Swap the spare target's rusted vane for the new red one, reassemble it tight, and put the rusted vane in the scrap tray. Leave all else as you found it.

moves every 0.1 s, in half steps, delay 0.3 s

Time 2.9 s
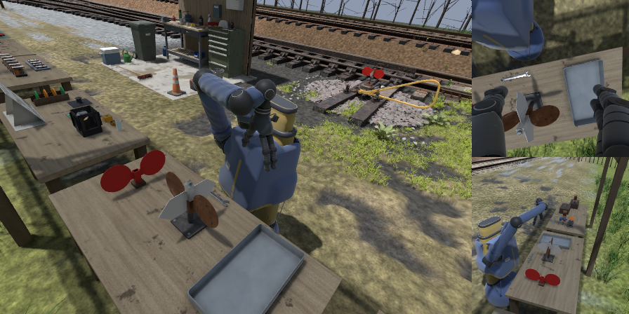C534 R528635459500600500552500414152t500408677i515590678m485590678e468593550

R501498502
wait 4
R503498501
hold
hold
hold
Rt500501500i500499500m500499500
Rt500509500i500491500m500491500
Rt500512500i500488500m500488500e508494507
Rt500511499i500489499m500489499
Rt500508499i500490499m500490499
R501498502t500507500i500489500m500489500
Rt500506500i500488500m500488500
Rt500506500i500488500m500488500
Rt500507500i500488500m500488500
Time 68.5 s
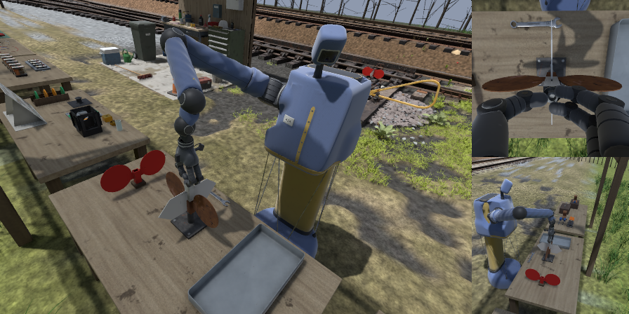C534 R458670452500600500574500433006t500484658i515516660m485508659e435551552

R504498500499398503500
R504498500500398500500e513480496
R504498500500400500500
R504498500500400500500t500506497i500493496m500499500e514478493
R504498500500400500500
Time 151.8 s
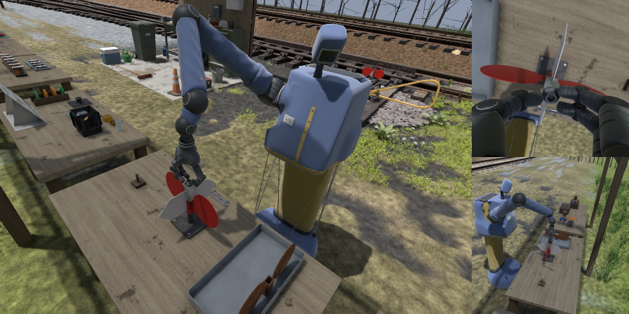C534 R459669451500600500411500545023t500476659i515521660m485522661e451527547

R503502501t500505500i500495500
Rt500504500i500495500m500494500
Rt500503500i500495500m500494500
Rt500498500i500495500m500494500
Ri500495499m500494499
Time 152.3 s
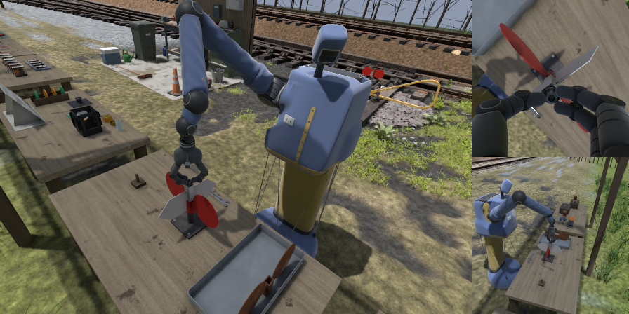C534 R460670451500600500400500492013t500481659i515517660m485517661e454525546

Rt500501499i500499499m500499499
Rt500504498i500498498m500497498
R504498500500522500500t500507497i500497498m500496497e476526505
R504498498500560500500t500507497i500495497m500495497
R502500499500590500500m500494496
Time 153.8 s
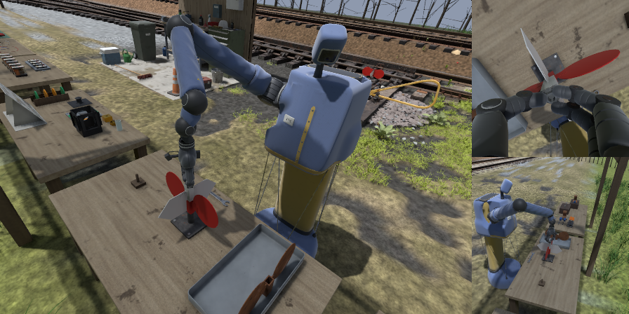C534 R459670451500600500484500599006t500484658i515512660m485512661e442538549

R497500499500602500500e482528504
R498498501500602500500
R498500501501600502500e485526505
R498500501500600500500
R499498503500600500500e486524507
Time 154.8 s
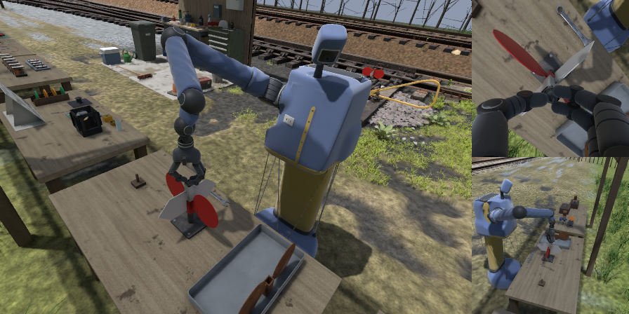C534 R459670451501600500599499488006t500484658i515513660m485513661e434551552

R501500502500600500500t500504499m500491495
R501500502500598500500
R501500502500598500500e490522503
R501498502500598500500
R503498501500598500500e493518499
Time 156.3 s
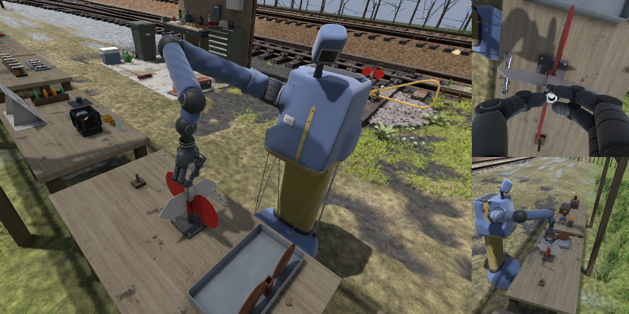C534 R459670452500600500447500415010t500482658i515515660m485514661e431557553

R502496499501402502500m500501500e510482497
R502498499501402502500
R502496499500402500500e510482497
R500496500500404500500
R502496499500408500500
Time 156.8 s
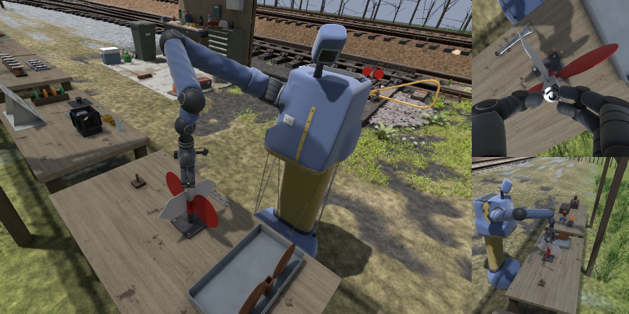C534 R459670452500600500525500403023t500477658i515522660m485522660e433552553

R502498499500410500500
R501498497500408500500
R503498496500404500500
R503496496501402502500
R504496498501400502500e511484495
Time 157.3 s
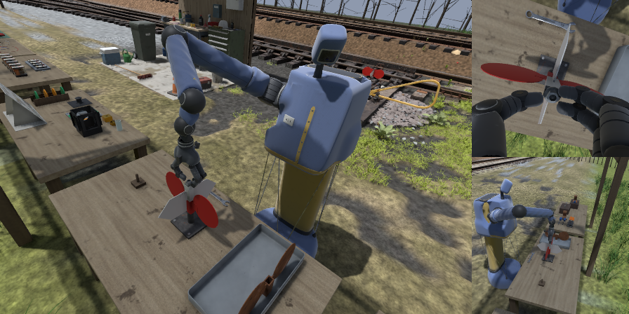C534 R458670452500600500590500457023t500477658i515522660m485522660e436548552

R504498498500400500500
R505498497500398500500e513480494
R504496498500398500500
R505496497500398500500e515476495
R504498500500400500500
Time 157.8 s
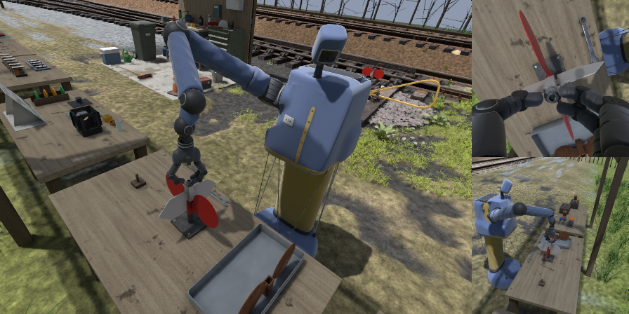C534 R458670451500600501590500544023t500477658i515522660m485522660e439544551

R506496499498400501500e517478494
R506498499500398500500
R504496500500398500500
R505496502500400500500e517478494
R505498502500400500500
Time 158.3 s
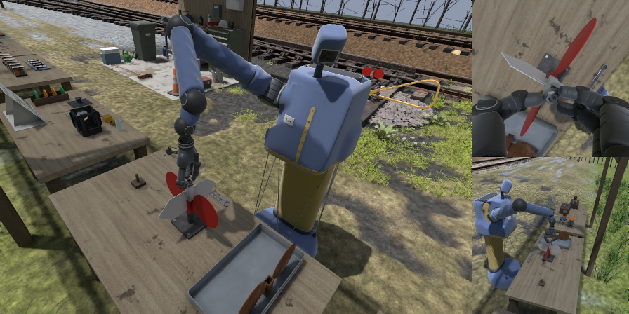C534 R459670450500600500518500598023t500477658i515522660m485522660e443537549

R505496502500398500500e521474492
R505498502500398500500
R504496503500398500500
R504498503500398500500e522476491
R504498503500400500500t500501500i500499500m500499500
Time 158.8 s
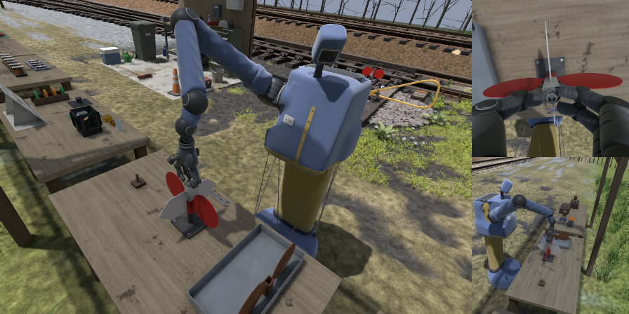C534 R459670451500600501432500573023t500477658i515522660m485522660e449530547

R504498503500424500500t500505500i500495500m500495500
R503500501500464500500e492508502
R503502501i500495500m500495500
Rt500503501i500495500m500495500
Rt500498501i500495500m500495500
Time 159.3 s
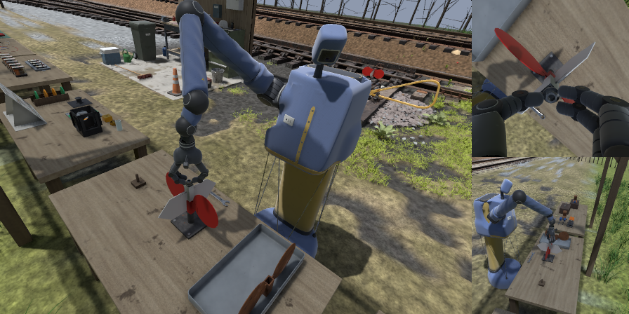C534 R460670451500600501400500495020t500478658i515521660m485520660e455523545

Rt500498500i500495500m500495500
Ri500495500m500495500
Ri500500499m500494500
Ri500501499m500494499
Rt500503499i500498498m500498498
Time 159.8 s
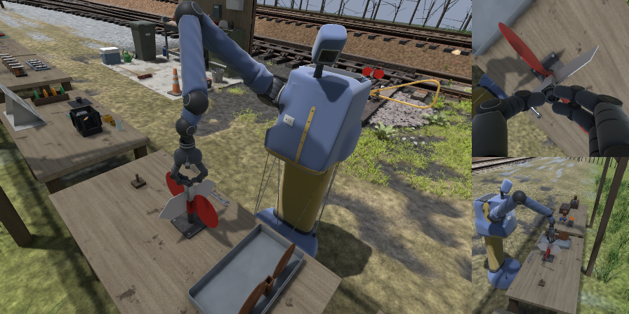C534 R460671451500600501400500492011t500480659i515513661m485513661e454525546

Rt500505498i500495498m500498497
R504498500498504501500t500507497i500494498m500496497e487514502
R504496498498536501500e471532510
R504496498500576500500i500493498
R503498496500598500500i500493497m500494497
R503498496500602500500t500505499
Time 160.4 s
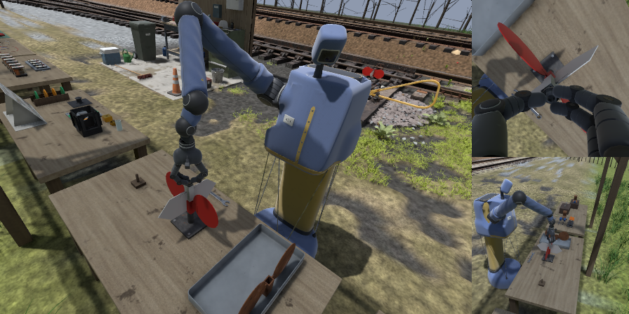C534 R459671451500600500400500493007t500482658i515513660m485511660e453525546

R503498496500602500500e476530505
R501498497500604500500
R501498497500604500500
R498498496500602500500e479530503
R498498496500604500500
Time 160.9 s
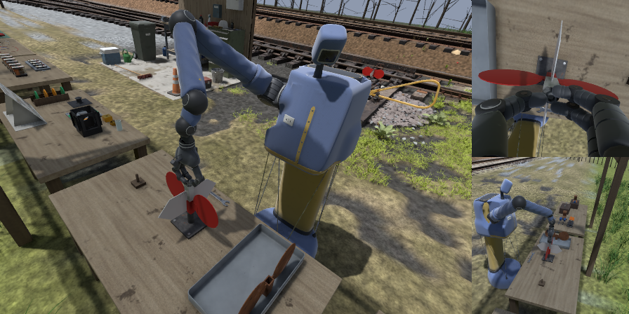C534 R459670451500600500426500568006t500483658i515512661m485511661e446534549

R498498496500602500500
R497500499500602500500e480530505
R497500499500602500500
R497500499501604502500e482526504
R497498499500604500500
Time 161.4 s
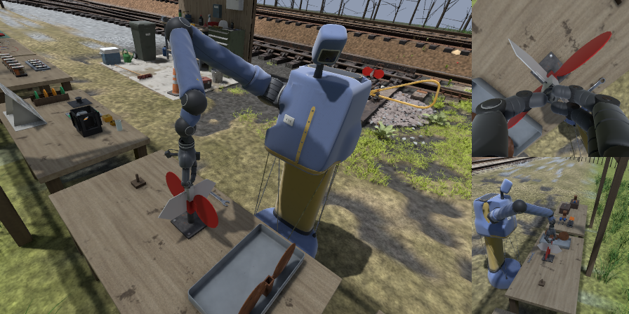C534 R459670451500600500511499599006t500484658i515512661m485512661e440541550

R496500502500602500500e483526506
R496500502500600500500
R497500504501598502500
R499500503501598502500e487526504
R499500503500600500500
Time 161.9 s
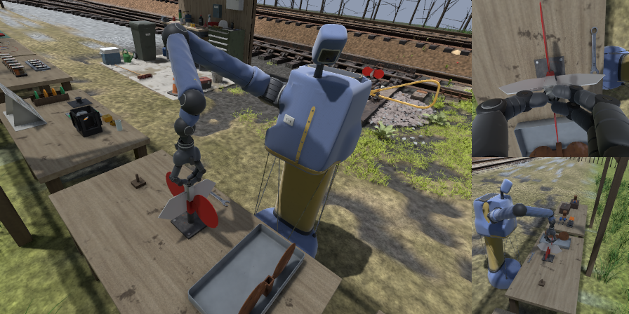C534 R459671451501600500586499551006t500484658i515513661m485512661e437547551

R499500503500600500500t500503499i500492495e487524506
R499500503500598500500
R500500504501600502500e488522504
R502500504500600500500
R502498504500600500500e488522504
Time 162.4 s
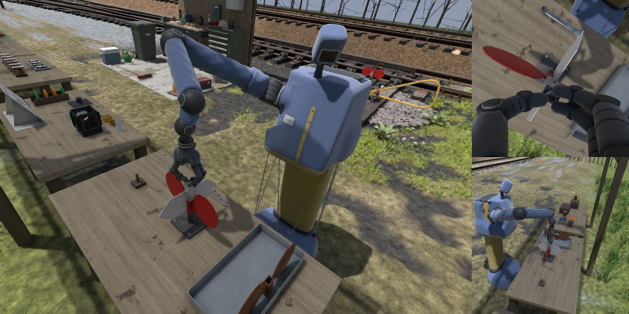C534 R459671451501600500594500465006t500484658i515513661m485513661e433553552

R502498504500600500500
R502498504500600500500m500491495e490522503
R502498504500598500500
R503498501500598500500e491522500
R503498501500598500500
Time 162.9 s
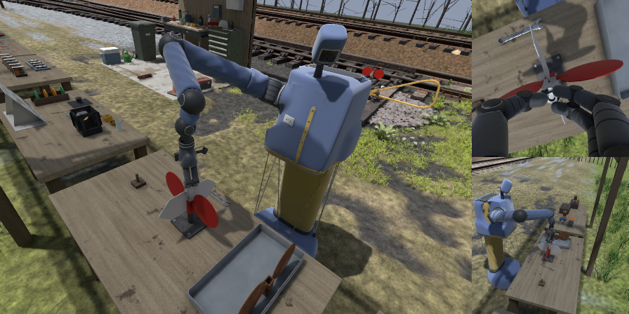C534 R459671452500600500531500405006t500484658i515513661m485512661e431558553

R504498503500578500500t500502500i500496498m500496498e496510500
R502496504500540500500t500501500i500501500m500501500e503494501
Rt500499500i500502500m500502500e507484501
R501494502t500497500i500503500m500504500e509480500
R501496502500480500500t500496500i500504500m500504500e509480500
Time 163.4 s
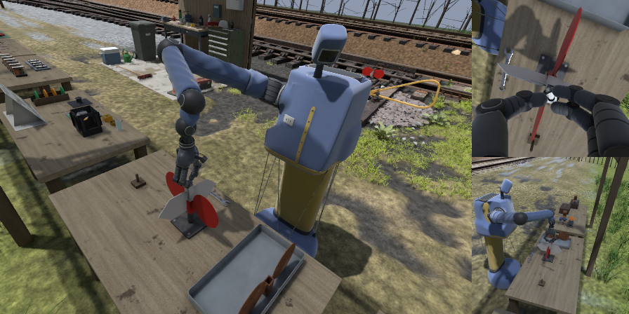C534 R459671452500600500449500414006t500484658i515512661m485512661e429562553

R501496502500442500500t500493500i500509499m500509499
R501498502500412500500t500496500i500509499m500507499
R500498500500402500500i500506499e506486499
R500496500500402500500i500501500
R502494499499404503500e511478499
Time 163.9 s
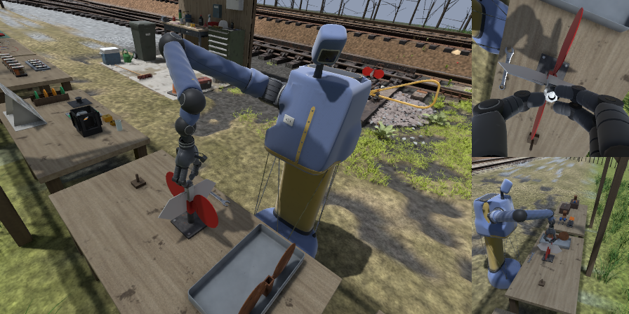C534 R459670452500600500462501407015t500479658i515517661m485517661e432556553

R502498499499402503500
R499496498500404500500
R499498498502406499500e509484496
R501498497500408500500e504494496
R504496498501408502500
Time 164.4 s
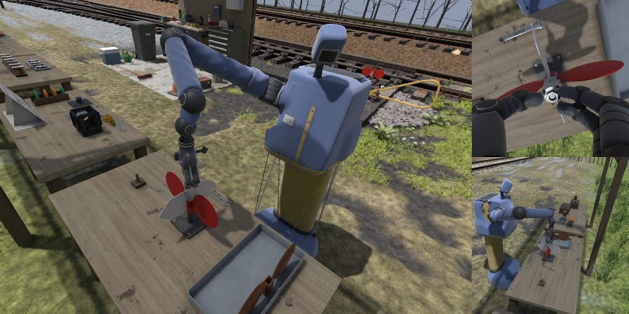C534 R459670452500600500549500413023t500477658i515522660m485522661e434551553

R504496498500406500500
R504496498500402500500
R504498498500402500500e511482495
R504498498500400500500
R504496498500400500500
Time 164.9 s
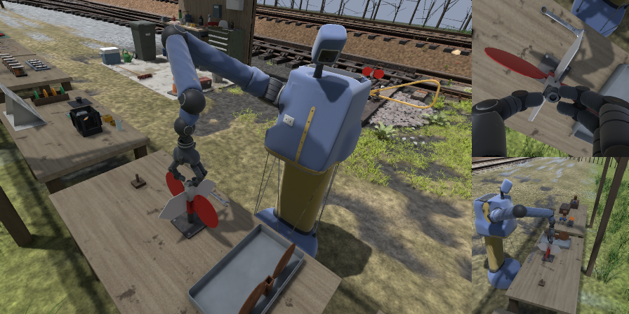C534 R458670451500600501598500480022t500477658i515522660m485522661e436548552

R504496498500400500500e514480493
R504498498498398501500
R506498499498398501500e516476492
R506496499500398500500
R504496500501398502500
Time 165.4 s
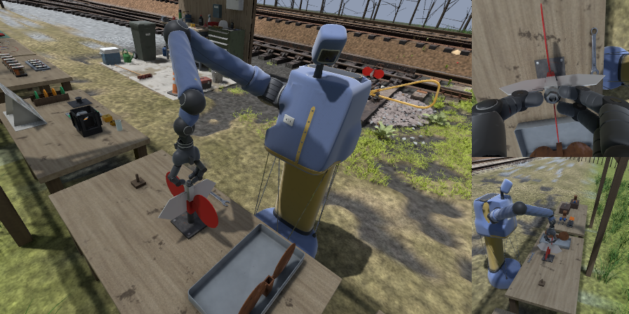C534 R458670451501600501575499566022t500477658i515522660m485522661e440542550

R504498500501398502500e516480492
R504496500500400500500
R506496499500400500500e520476495
R505498502500398500500
R505496502500396500500e521476492
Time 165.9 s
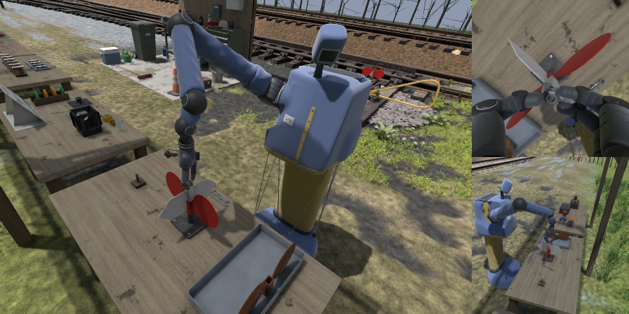C534 R459670451500600501492499600022t500477658i515522660m485522661e445535548

R505498502500396500500
R504498503500398500500e521476492
R504498504500400500500
R504496503500406500500t500504501i500496500m500495500
R503498501500440500500t500505501i500495500
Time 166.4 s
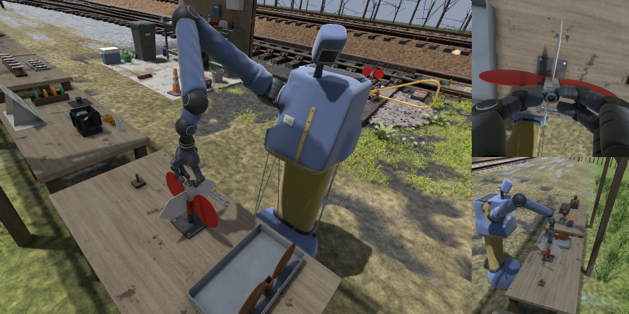C534 R459670451500600500415500553022t500477658i515522660m485522661e450528547

R503502501i500495500m500494500e491512500
R503502501500498500500t500504500i500495500m500494500e485518501
Ri500495500m500494500
Rt500498500i500495500m500494500
Rt500498499i500495499m500494499
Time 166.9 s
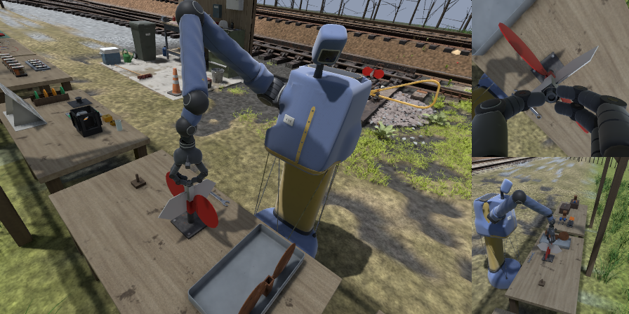C534 R460671451500600500400500492014t500481659i515518660m485517661e454525546

Ri500500499m500494499
Rt500503499i500498499m500498499
R504498500500506500500t500506498i500497498m500498498e489512501
R504496498500540500500t500508497i500495498m500496497e474530506
R504498498500578500500t500505498m500496497
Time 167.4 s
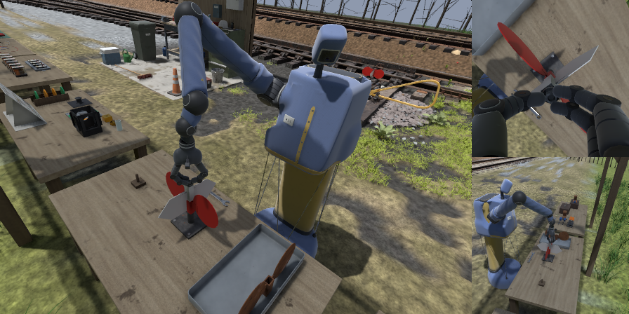C534 R459671451500600500400500492009t500480659i515513660m485511661e453525546

R503498496500598500500m500494496
R503498496500604500500t500504498e475532503
R501498497498604501500t500505497i500494497m500493496
R501498497500602500500
R501498497500602500500e479530502
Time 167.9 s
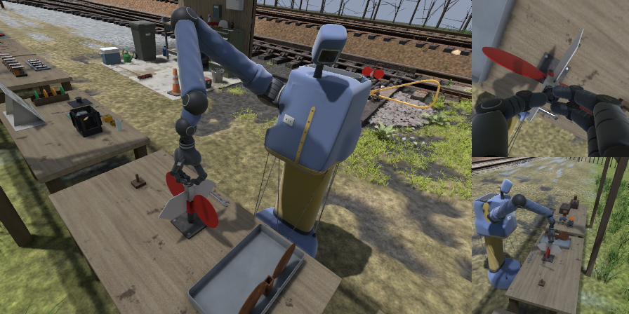C534 R460671451500600501407500538006t500483658i515513660m485512661e448531548

R498498496500602500500
R498498496500602500500
R499498498500602500500e482530504
R497498499500602500500
R497498499501602502500
